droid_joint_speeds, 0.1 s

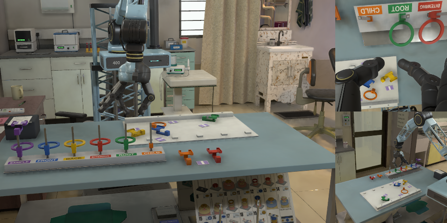R joints -6 44 -17 92 13 46 87, 778 -86 164, -1 -4 -100, -23 -97 4, 27, tips 0 -26 175, 30 115 165, 0 24 178, -30 120 161. Torso joints 604. Base. Camera 2092 -331 524, -93 26 -27, 27 96 -1

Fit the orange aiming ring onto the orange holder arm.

[-0.29, -0.26, -0.08, 0.70, 0.11, -0.39, 0.38, 0.82, 0.000, 0.000, 0.000, 0.000, 0.000, 0.000, 0.000, 0.000, 0.000, 0.000, 0.011, -0.009, 0.000, 0.000, 0.000, 0.00]
